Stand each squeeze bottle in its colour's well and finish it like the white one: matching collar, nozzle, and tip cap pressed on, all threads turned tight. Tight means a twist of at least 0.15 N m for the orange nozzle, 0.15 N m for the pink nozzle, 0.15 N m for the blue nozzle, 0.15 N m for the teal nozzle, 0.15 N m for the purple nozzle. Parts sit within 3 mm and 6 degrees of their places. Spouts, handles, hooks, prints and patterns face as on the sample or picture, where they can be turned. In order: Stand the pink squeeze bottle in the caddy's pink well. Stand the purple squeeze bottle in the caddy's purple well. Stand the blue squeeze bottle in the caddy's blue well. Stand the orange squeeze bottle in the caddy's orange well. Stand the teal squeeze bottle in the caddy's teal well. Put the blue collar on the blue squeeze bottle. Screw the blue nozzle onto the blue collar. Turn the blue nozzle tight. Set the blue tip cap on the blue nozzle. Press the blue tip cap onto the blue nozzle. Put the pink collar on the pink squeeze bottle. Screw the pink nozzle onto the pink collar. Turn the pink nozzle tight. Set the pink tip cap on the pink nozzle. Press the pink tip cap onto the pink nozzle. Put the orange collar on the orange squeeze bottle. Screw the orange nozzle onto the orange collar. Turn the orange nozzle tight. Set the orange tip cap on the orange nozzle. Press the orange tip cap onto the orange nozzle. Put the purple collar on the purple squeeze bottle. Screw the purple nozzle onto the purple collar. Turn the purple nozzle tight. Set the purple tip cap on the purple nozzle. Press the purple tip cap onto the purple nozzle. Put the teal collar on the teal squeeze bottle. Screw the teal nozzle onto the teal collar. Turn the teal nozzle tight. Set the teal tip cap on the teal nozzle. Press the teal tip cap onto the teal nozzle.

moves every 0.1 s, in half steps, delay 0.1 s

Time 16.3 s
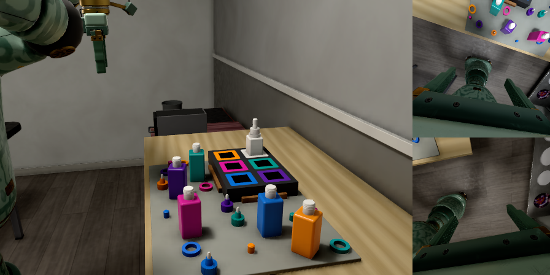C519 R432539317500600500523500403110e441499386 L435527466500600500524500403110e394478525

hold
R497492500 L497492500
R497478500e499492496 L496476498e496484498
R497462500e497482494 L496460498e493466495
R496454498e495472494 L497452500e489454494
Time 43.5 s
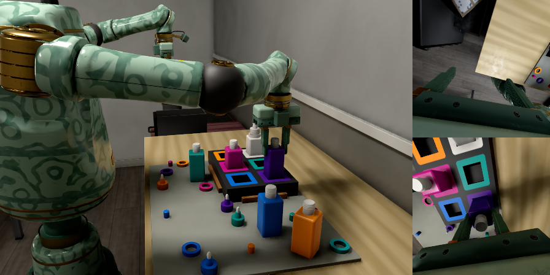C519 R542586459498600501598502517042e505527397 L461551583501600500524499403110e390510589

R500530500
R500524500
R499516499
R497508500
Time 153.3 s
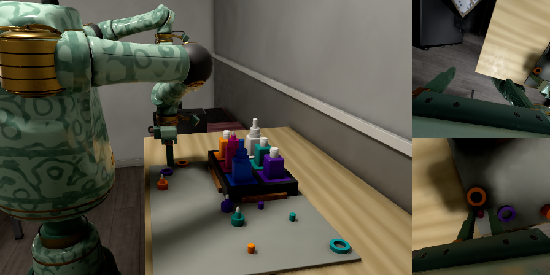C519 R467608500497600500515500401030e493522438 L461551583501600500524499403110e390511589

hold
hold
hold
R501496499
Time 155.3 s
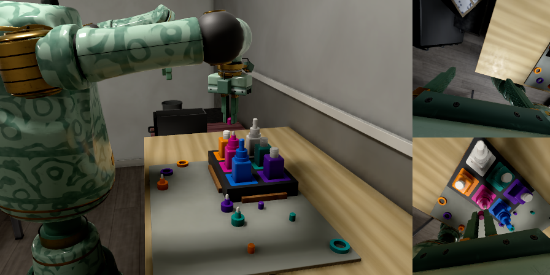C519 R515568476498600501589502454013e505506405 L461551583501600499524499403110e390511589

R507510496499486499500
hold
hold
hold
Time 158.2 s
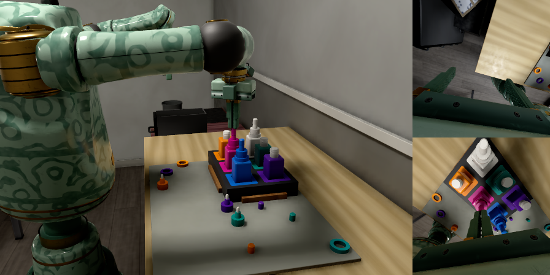C519 R516572476498600501593502463004e506510403 L461551583501600499524499403110e390511589

R499504499
R499514499
R500522500
R500524500
R500528500
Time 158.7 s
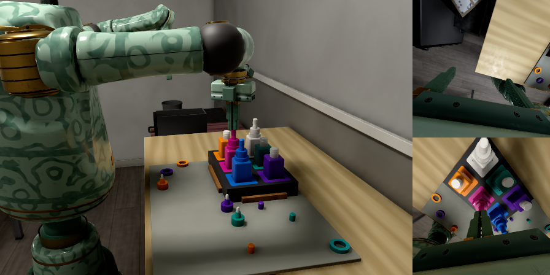C519 R516573476499600502593502463004e506511403 L461551582501600500524499403110e390511589

hold
R499518499
R499500499
R499492499499500501517
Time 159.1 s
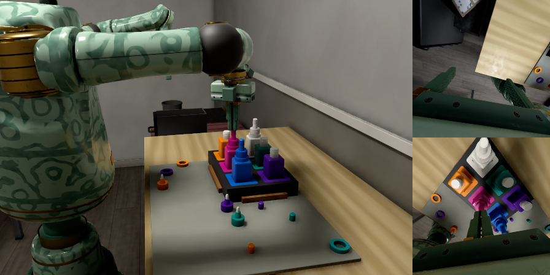C519 R516573476499600502593502463004e506511403 L461551582501600500524499403110e390511589

R500492500
hold
hold
R500506500
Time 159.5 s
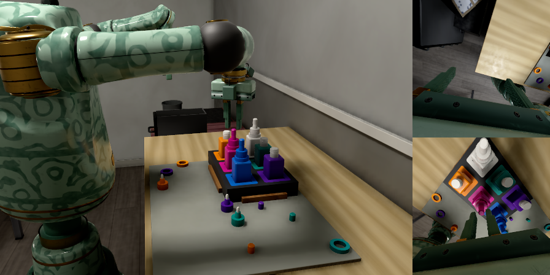C519 R516572476498600501593502463021e506510403 L461551583501600500524499403110e390511589

R500518500
R499520499
R499512499
hold
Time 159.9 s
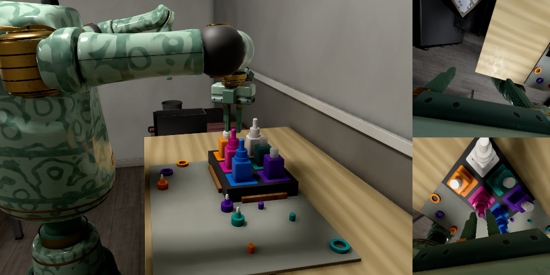C519 R516575476498600501593502463021e506512403 L461551583501600499524499403110e390511589

hold
R500500500500500500479
hold
hold
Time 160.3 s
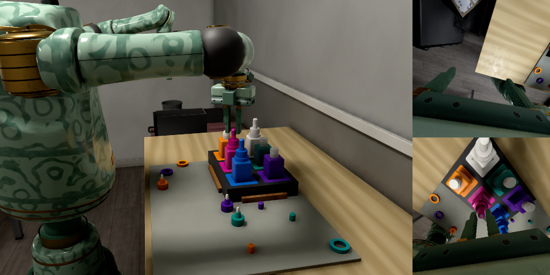C519 R516575476498600501593502463013e506512403 L461551583501600500524499403110e390511589

hold
R499498499
R499490499
R499484499
R500486500
R500492500
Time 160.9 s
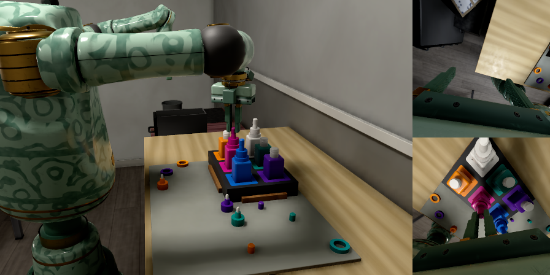C519 R516574476498600501593502463013e506511403 L461551583501600499524499403110e390511589

hold
hold
R497506500
R497514500
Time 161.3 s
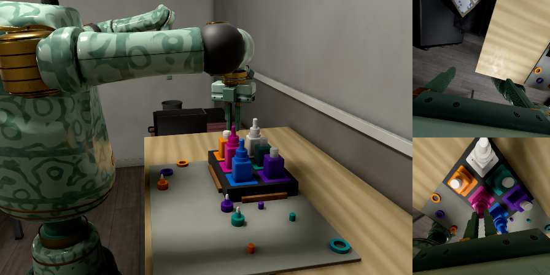C519 R516573476498600501593502463013e506511403 L461551583501600499524499403110e390511589

R500512500
R500506500500500500512
R499502499
hold
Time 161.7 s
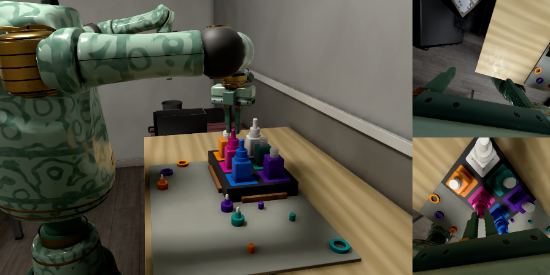C519 R516576476498600501593502463025e506512404 L461551583501600500524499403110e390511589

hold
R497496500500498500500
R490478506500486500500
R478462514500472500529
R451472533500466500500
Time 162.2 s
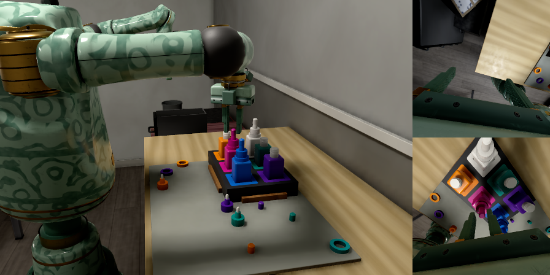C519 R515574476498600501594502467025e506512404 L461551583501600500524499403110e390511589

R428498548500464500500
R422534554500464500500
R431560548500466500500
R434570543500464500500e486562545
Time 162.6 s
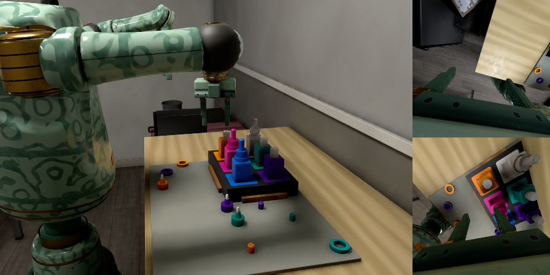C519 R502573485498600501600502493054e505512412 L461551583501600500524499403110e390511589

R435572542500464500500
R435574542501466499500
R437572540501466499500
R444564536501466501500
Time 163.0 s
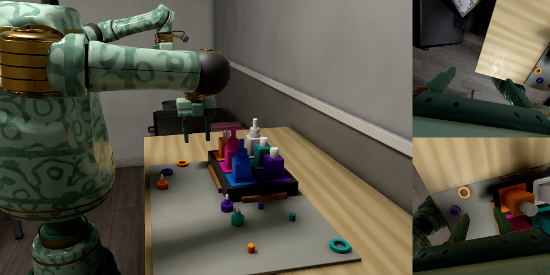C519 R488589494498600501598502519054e500525422 L461551583501600500524499403110e391511589

R452554530501466501500
R468542521501470499500
R482532510501478499500
R494518503500488500500
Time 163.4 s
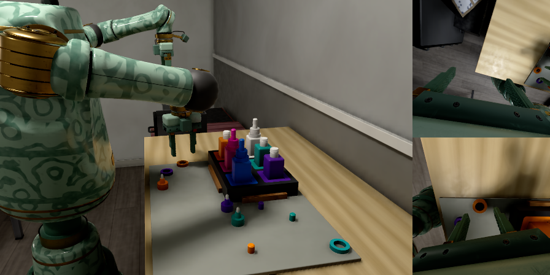C519 R477601501498600501590502543054e495535430 L461551583501600500524499403110e391511589

hold
hold
R499498499
R499500499
R499514499
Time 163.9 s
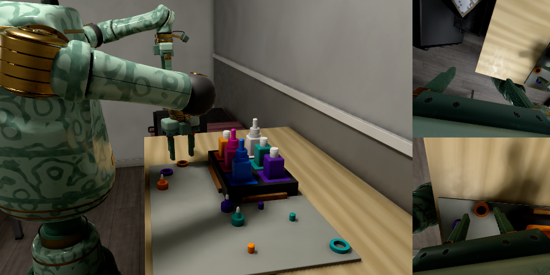C519 R477603501498600501588502547054e494537430 L461551583501600499524499403110e390511589

R499528499
R500528500
R500518500
R499510499
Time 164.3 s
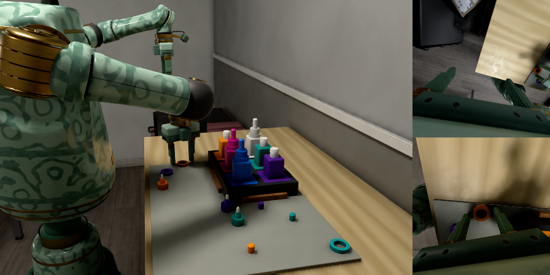C519 R477608501498600501588502547054e493539430 L461551583501600499524499403110e390511589

R500504500500500500468
hold
hold
R499498499
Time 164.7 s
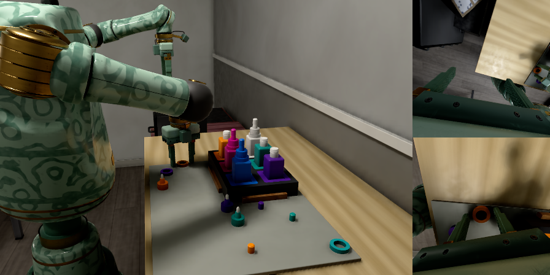C519 R477609501497600501588502547054e492540431 L461551583501600499524499403110e390511589

hold
hold
R501496499500498500500
R507474499500492500500
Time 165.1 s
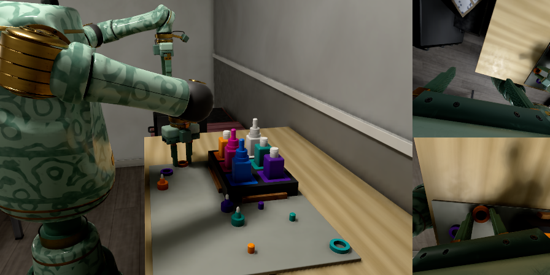C519 R476609501497600501588502547037e493540430 L461551583501600499524499403110e390511589

R516448497500484500500
R537428494500472500500
R556418490500462500500
R567416488500456500500
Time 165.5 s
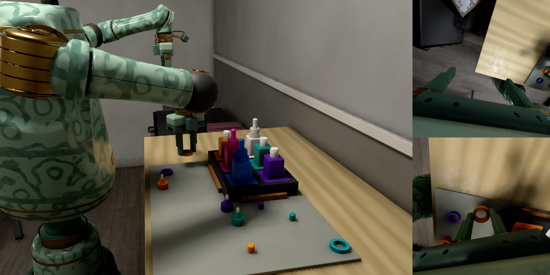C519 R483597500498600501579501561037e495535429 L461551583501600499524499403110e390511589

R570418488500456500500
R573422489500456500500
R576430489500456500500
R576450489500456500500
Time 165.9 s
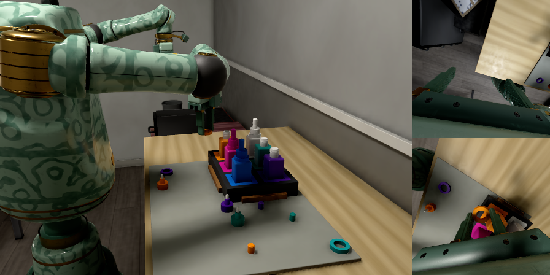C519 R496582499497600502558500581037e499526425 L461551583501600499524499403110e390511589

R571472490500458497500
R550496493500464497500
R526512496499472499500
R509510498500484500500
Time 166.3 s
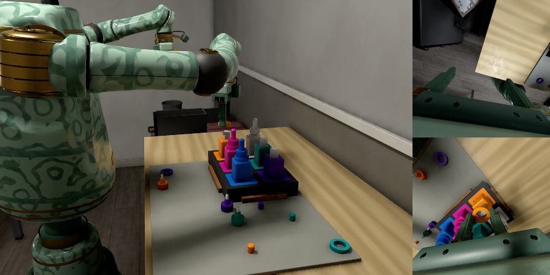C519 R512576497497600501529499596037e500524424 L461551583501600500524499403110e390511589

hold
hold
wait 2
R499500501
hold
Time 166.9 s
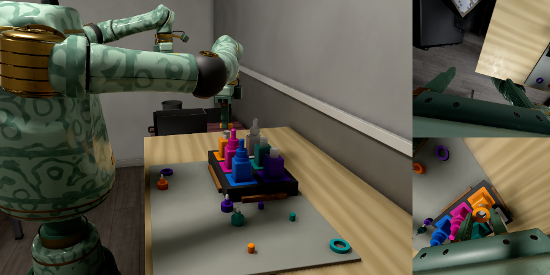C519 R512577496497600502524499597037e500525424 L461551583501600499524499403110e390511589

hold
hold
R499508501
R499514501499500499500
